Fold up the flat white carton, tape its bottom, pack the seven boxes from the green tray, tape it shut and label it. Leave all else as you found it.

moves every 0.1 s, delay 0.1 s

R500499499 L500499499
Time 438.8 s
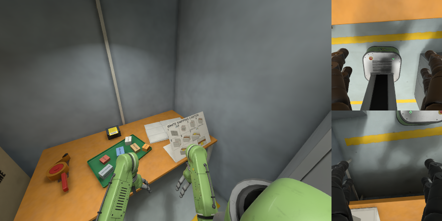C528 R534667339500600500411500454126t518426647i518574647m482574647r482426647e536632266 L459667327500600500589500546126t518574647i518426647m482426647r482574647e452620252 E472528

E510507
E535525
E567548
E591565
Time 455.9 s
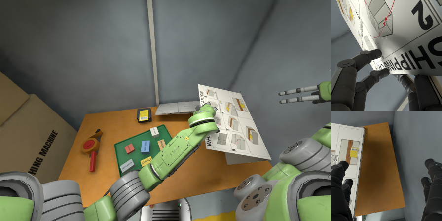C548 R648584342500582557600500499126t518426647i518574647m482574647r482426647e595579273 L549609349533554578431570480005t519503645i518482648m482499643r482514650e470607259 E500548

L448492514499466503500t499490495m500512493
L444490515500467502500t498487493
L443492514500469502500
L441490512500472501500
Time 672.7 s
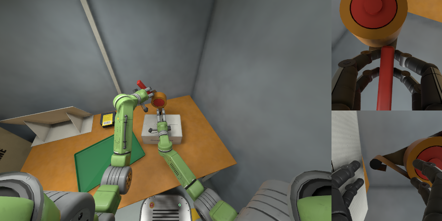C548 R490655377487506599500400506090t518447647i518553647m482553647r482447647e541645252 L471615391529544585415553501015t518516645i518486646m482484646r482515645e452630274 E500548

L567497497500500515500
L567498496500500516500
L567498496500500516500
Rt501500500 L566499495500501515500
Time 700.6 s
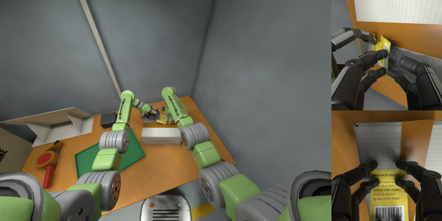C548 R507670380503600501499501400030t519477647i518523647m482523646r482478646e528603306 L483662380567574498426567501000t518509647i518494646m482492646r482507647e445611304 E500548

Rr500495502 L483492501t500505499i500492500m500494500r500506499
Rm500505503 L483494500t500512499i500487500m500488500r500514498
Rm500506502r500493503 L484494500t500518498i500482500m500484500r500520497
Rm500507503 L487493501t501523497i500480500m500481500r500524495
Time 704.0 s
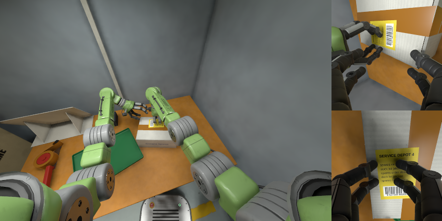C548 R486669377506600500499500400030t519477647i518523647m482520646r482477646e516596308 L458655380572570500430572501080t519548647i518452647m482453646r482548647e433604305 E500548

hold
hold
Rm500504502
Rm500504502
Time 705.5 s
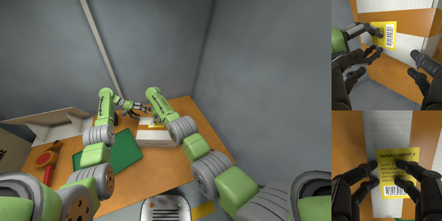C548 R485669378504600501499501400030t519477647i518523647m482522646r482478647e515596308 L456654380572570499430572501080t519548647i518452647m482453646r482548647e432604306 E500548

R501490497m500507502r500498500 L480486496
R501487498m500503500r500500499 L482486495
R502491497m500496498r500501499 L490491495
Rm500495498
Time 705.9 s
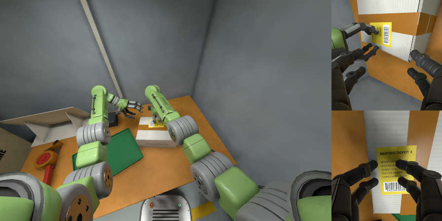C548 R485665377505600500499500400030t519477647i518523647m482528649r482476647e516595307 L449649379572570500430572501080t519548647i518452647m482453646r482548647e429601305 E500548

R503499498
Rm500497499
hold
hold
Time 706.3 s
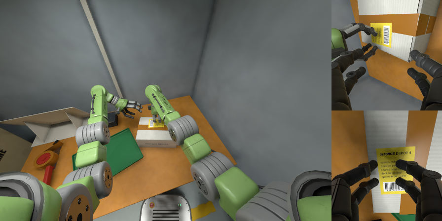C548 R485665377505600500499500400030t519477647i518523647m482524647r482477647e516594307 L448649379572570499430572501080t519548647i518452647m482453646r482548647e428600305 E500548

R501499497
Re501510499
R502499497
hold
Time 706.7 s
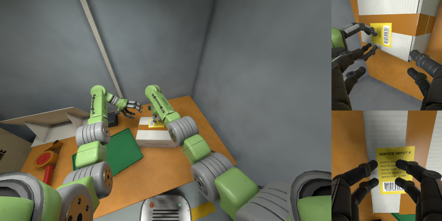C548 R485665377505600500499500400030t519477647i518523647m482523646r482477647e516595307 L448649379572570499430572501080t519548647i518452647m482453646r482548647e428600305 E500548

L501499498
R501499498e499494501
R495500494e497495498 L496497497
R486502487500501500500e493499494 L489495496
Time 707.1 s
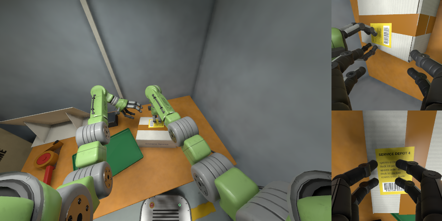C548 R485666376505600500499500400030t519477647i518523647m482523646r482477647e516596307 L448650378572570499430572501080t519548647i518452647m482453646r482548647e428601305 E500548

R482506483500502500500 L486494495e492497502
R483506486e495502497 L487494495e493501502
R489508491 L493496496
R495510495
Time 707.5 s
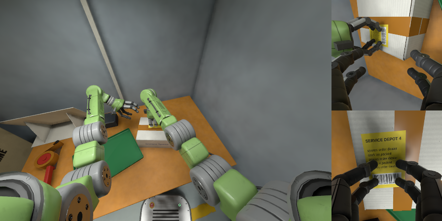C548 R478668372505600500498500400030t519477647i518523647m482523646r482477647e513597304 L443648378572570500430572501080t519548647i518452647m482453646r482548647e426600305 E500548

R499509497 L501499499
R501506498 L502499499
R502506498
hold
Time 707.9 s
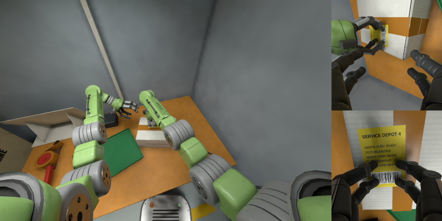C548 R476670372504600501498501400030t519477647i518523647m482523646r482477646e512598305 L442648378572570500430572501080t519548647i518452647m482453646r482548647e425600306 E500548

Rm500500501
Rr500499501
hold
Rm500500502
Rr500498502
L500500500
hold
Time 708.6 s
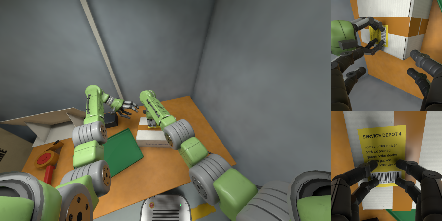C548 R476670372504600500498501400030t519477647i518523647m482523646r482478646e512597305 L442648378572570499430572501080t519548647i518452647m482453646r482548647e425600306 E500548

hold
R502506497 Li500501500m500501500
R501500497r500497501 Lt500494500i500506500m500506500r500494500
R501492497 Lt500489500i500512500m500512500r500489500
R501480498 Lt500489500i500512500m500512500r500488500
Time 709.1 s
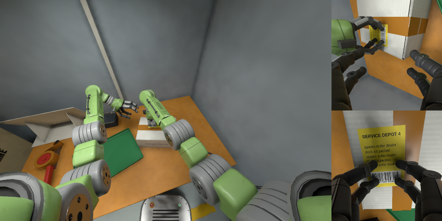C548 R476669371505600500498500400030t519477647i518523647m482523647r482477647e512597305 L442648378572570499430572501074t519545647i518455647m482455646r482546647e425600306 E500548

R502470498m500500499r500500499 L502498498499498502500t500490500i500512500m500512500r500488500
R502469497r500501499 L503497497492488510500t500495500i500505500m500505500r500495500
R504472497501500500500 L502497496486477518500t500495500i500505500m500505500r500495500
R510466500505499503500 L490496496485472522500t500496499i500505499m500505499r500494499
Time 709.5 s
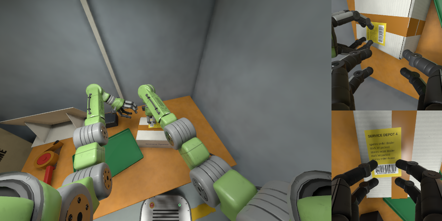C548 R477659371505600500498501400030t519477647i518523647m482523647r482476647e513593303 L442648377565576502425565487051t519534647i518467647m482467647r482534647e427600304 E500548

R518456504510498505500 L476495497487472523500t500486496i500520495m500520495r500479495
R524448506511499505500 L464494497490475521500t500497500i500503500m500503500r500497500
R527443507510499504500 L457495496493479518500t500501501i500497501m500497501r500503501
R527441508509499504500 L452495495496482515500
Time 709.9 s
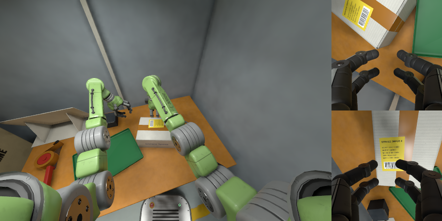C548 R483640373499599514499514401030t519477647i518523647m482523647r482477647e518593298 L430647377537593507422535449033t519526645i518477645m482478645r482523645e430599300 E500548

R526440508509499503500 L450493494498483514500
R524439507510498503500 L449490492499482513500
R522438505510497503500 L448487490500481512500
R520437504511495503500 L445485488502479511500
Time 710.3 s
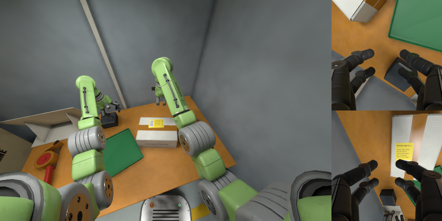C548 R494615377493596528500528404030t519477647i518523647m482523647r482477647e525587294 L408644375516598511433520428043t519530647i518470646m482471646r482530647e427598298 E500548

R518437503511494502500 L443484486503479510500
R517437502511494501500 L443483485503479509500
R517438502510495502500 L444484485503479509500
R519438502509496502500 L445486487504479509500
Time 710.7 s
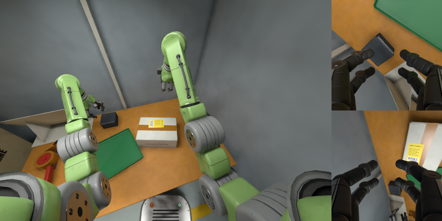C548 R500588379488590542507543410030t519477647i518523647m482523647r482477647e529579294 L383638370499598517455515412043t519530647i518470646m482471646r482530647e421597294 E500548

R522439502508496501500 L447488489504480509500
R525439502507496501500 L450491490504482509500
R526440502507497501500 L452493492504483510500
R527440502507498501500e511470515 L453495493504482511500
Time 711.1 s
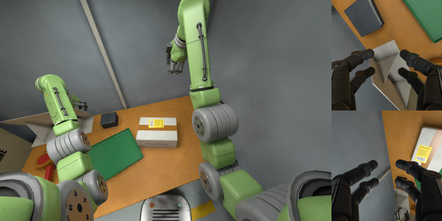C548 R509563381483585551511553416030t519477647i518523647m482523647r482477647e533566296 L360634366482596520479516404043t519530647i518470646m482471646r482530647e415596293 E500548

R527442502507498501500e512471515 L454496494505480513500
R525450501508497501500 L461498495510476516500
R520460500510496501500 L471498496515472519500
R513478499512496501500 L486500496519471521500
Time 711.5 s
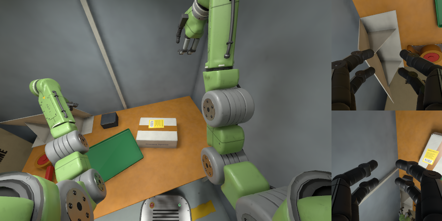C548 R519541382480579558514561422030t519477647i518523647m482523647r482477647e539554299 L341633364458588520507525404043t519530647i518470646m482470646r482530647e412599292 E500548

R506491498512496501500 L498499498520473521500
R503500498508498501500 L504500500514483514500
L504500501506493506500
hold
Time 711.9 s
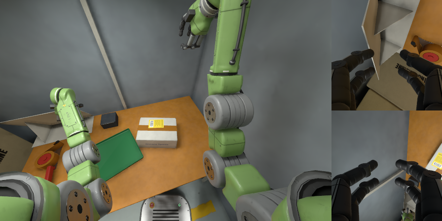C548 R521537383477570568516571432030t519477647i518523647m482523647r482477647e540559300 L338632364433571521527550418044t519530647i518470646m482470646r482530647e419611289 E500548

Le500511503
R500500498
Le500507502
hold
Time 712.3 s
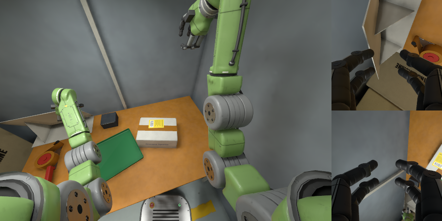C548 R521537382477570568516571432030t519477647i518523647m482523647r482477647e541559300 L338633364433571521527550418044t519530647i518470646m482470646r482530647e420613289 E500548

hold
hold
hold
B500503500
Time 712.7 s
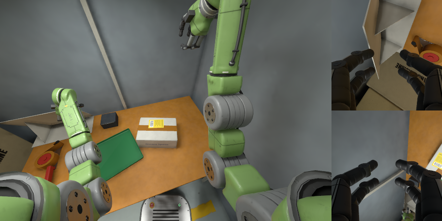C548 R521537382477570568516571432030t519477647i518523647m482523647r482477647e541559300 L338633364433571521527550418044t519530647i518470646m482470646r482530647e419613289 E500548

B500513500
B500526500
L497501498500500500500 B500538500
B500547500
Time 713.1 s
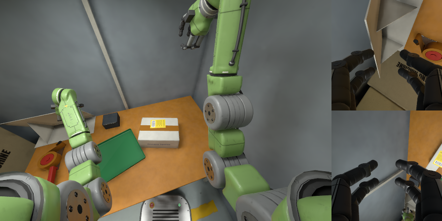C548 R520538382476570568515571432030t519477647i518523647m482523647r482477647e539559300 L337632364432570521527550418044t519530647i518470646m482470646r482530647e418613289 E500548

B500551501
B500550501
B500545501
B500535500
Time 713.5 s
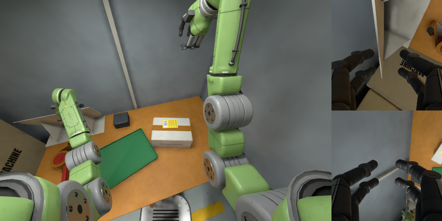C548 R521537382477570568516571432030t519477647i518523647m482523647r482477647e545559300 L339634364433571521527550418044t519530647i518470646m482470646r482530647e424613289 E500548

B500522500
hold
hold
hold
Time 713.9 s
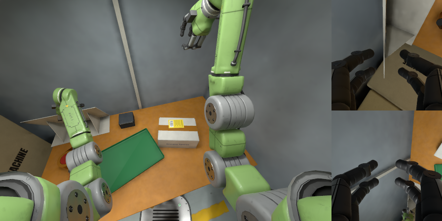C548 R522537382477570568516571432030t519477647i518523647m482523647r482477647e544559300 L340633364433571521527550418044t519530647i518470646m482470646r482530647e423613289 E500548

R501499498500499500500
R495499498
L495502499
hold
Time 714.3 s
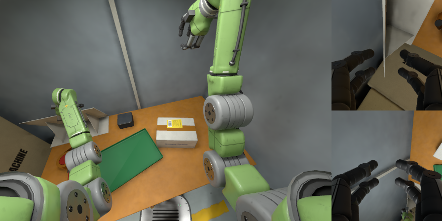C548 R521537382476570567517571432030t519477647i518523647m482523647r482477647e540559300 L338633364433571521527550418044t519530647i518470646m482470646r482530647e419613289 E500548

hold
hold
hold
L501499499500501499500t500499500r500499500
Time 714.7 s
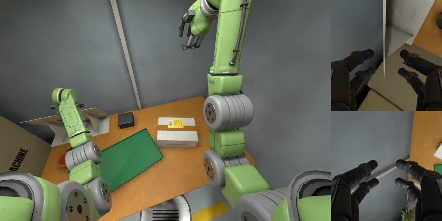C548 R521537382477570567517571432030t519477647i518523647m482523647r482477647e541559300 L338633364433571521527550418044t519530647i518470646m482470646r482530647e420613289 E500548

L493505503502503495500t500494500i500506500m500506500r500494500
L485512507503506491500t500489500i500511500m500510500r500489500
L482516508503505493500t500491498i500513497m500513497r500487497
L483518508502503496500t500499500i500501500m500501500r500499500
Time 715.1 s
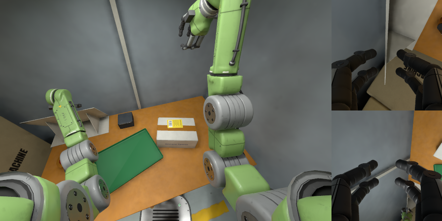C548 R521537382476570567517571432030t519477647i518523647m482523647r482477647e541559300 L334636367440575526526550417029t519522647i518477646m482477646r482523647e416611290 E500548

L485519507t500499500i500502500m500502500r500498500
L486518506t500490497i500513496m500512496r500487496
L489515504t500499501i500500501m500500501r500499501
L492511503t500496499i500506499m500506499r500494499
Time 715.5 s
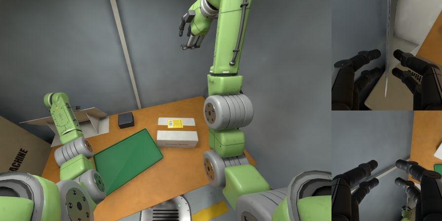C548 R521537382477570567517571432030t519477647i518523647m482523647r482477647e541559300 L328645370442577527527550417014t519516645i518485644m482485644r482514644e411610292 E500548

L496506501t500504502i500494503m500495503r500506503
Lr500504501
R501499498 Lr500504501
hold
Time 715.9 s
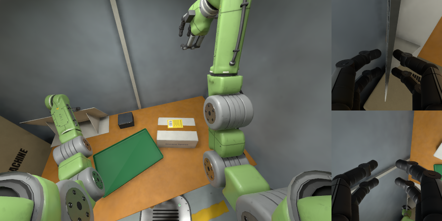C548 R521537382477570567517571432030t519477647i518523647m482523647r482477647e541559300 L326648371442577528526550417020t519518647i518482647m482482646r482518646e410609293 E500548

hold
hold
hold
L501498499
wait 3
Lt500495500i500506500m500505500r500495500
hold
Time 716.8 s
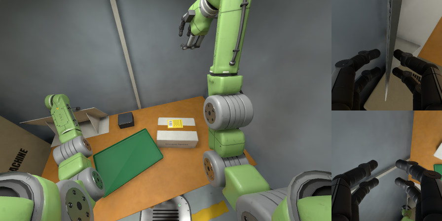C548 R521537382477570567517571432030t519477647i518523647m482523647r482477647e541559300 L326647371442576528526550417022t519518647i518481647m482481647r482519647e410609293 E500548

Lt500495500m500505500r500495500
Lt500495500i500506500m500506500r500495500
Lt500495500i500506500m500505500r500495500
Lt500495500i500506500m500506500r500495500
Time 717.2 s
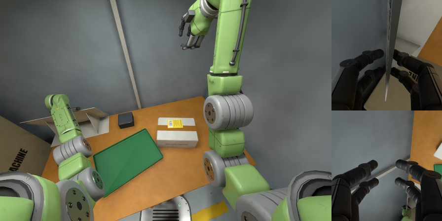C548 R521537382477570567517571432030t519477647i518523647m482523647r482477647e541559300 L326647371442576528526550417008t519512647i518488647m482488647r482513647e410609293 E500548

Lt500495500i500506500m500506500r500495500
Lt500499500i500505500m500506500r500495500
Li500501500m500502500r500495500
Lt500492497i500510495m500510495r500491496
Lt500485492i500520489m500519489r500481489
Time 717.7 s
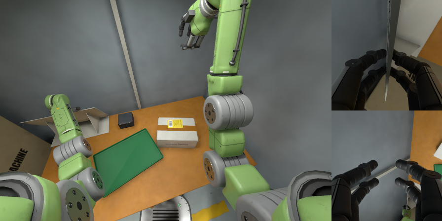C548 R521537382477570567517571432030t519477647i518523647m482523647r482477647e541559300 L326647371442576528526550417001t519509647i518492648m482493648r482509648e410609293 E500548

Lt500480489i500527484m500526484r500474484
hold
Lt500482491r500476486
L501498499503502502500
L501497500507504505500
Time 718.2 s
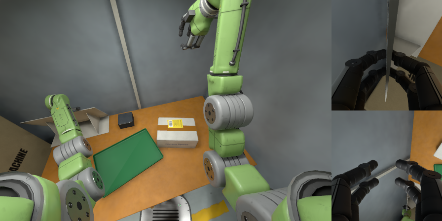C548 R521537382477570567517571432030t519477647i518523647m482523647r482477647e541559300 L326647371442576528526550417000t519507646i518494647m482494646r482507646e410609293 E500548

L500496501510505507500
L499494503512506508500
L499488503510505506500
L500481502
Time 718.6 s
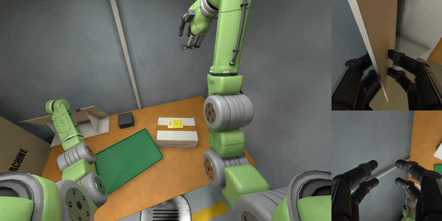C548 R521537382477570567517571432030t519477647i518523647m482523647r482477647e541559300 L325647372439569538518560422000t519507646i518494647m482494646r482507646e412616287 E500548

L501474502502501501500
L502471500501500501500
L502470499
L502473497
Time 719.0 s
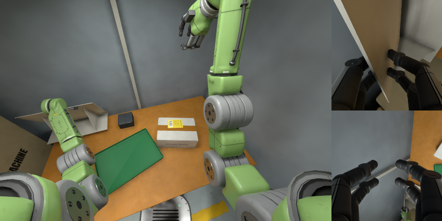C548 R521537382477570567517571432030t519477647i518523647m482523647r482477647e541559300 L325638374438564545513565425000t519507646i518494647m482493646r482507646e412615287 E500548

L502480497
L502490497
hold
hold
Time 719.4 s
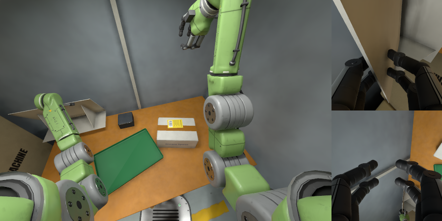C548 R521537382477570567517571432030t519477647i518523647m482523647r482477647e541559300 L325630373437564545513565425000t519507646i518494647m482493646r482506646e412612287 E500548

L513493498
L527486497501499500500
L541480496501498500500
L550477496500497500500
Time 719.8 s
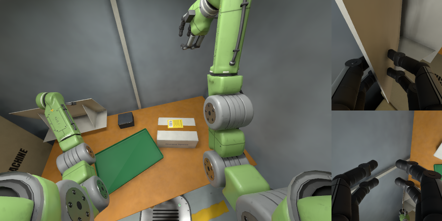C548 R521537382477570567517571432030t519477647i518523647m482523647r482477647e542559300 L330628373437564545513566426000t519507646i518494647m482493647r482506646e415613286 E500548

L557475496500497500500t500483491i500527484r500478488
L561474497500497500500
L563476500
L563478502
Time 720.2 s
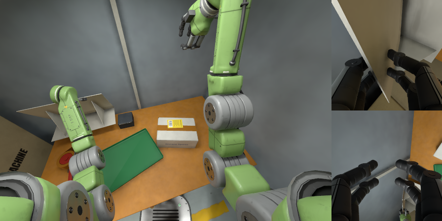C548 R521537382477570567517571432030t519477647i518523647m482523647r482477647e541559300 L352619372436563543516566426000t519507646i518494647m482493647r482506646e425615285 E500548

L564480504500500500500
L565482505500501500500
L565483507500503500500
L566484508501504500500
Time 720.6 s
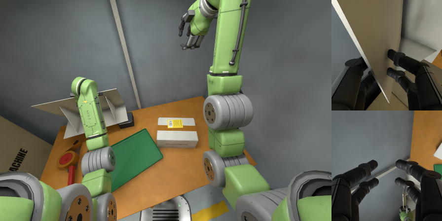C548 R521537382477570567517571432030t519477647i518523647m482523647r482477647e541559300 L378611373436563543515565426000t519507646i518494647m482493647r482506646e437614285 E500548

L566485508500505500500
L565486508500506500500e524495506
L565487508500508500500e523495506
L565488509500510500500e523495505
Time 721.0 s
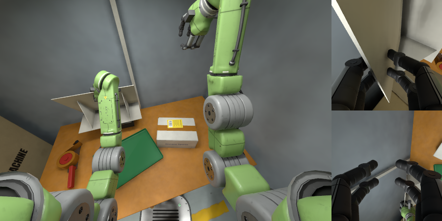C548 R521537382477570567517571432030t519477647i518523647m482523647r482477647e540559300 L404605377439563547510566425000t519507646i518494647m482493647r482506646e446612286 E500548

L565488508500511500500e522495504
L565490507501512499500
L565491506501514499500
L565491506500516500500
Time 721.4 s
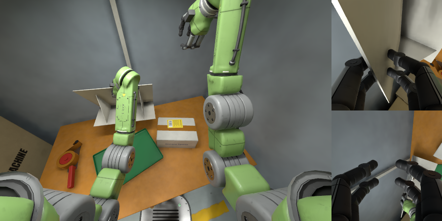C548 R521537382477570567517571432030t519477647i518523647m482523647r482477647e540559300 L431601381447563556499566424000t519507646i518494647m482493647r482506646e456611287 E500548

L564492504500519500500
L564494502500521500500i500528483m500526484
L564495500500523500500
L564495499500524499500
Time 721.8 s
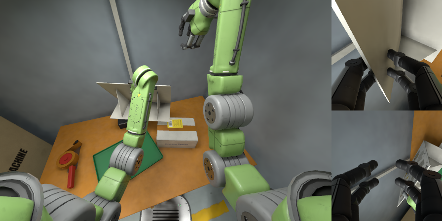C548 R521537382477570567517571432030t519477647i518523647m482523647r482477647e540559300 L459598383462563567479565427000t519506646i518493647m482493647r482506646e464609285 E500548

L562496496501527499500
L561497493501530499500
L558498490500531500500
L555498489500531500500
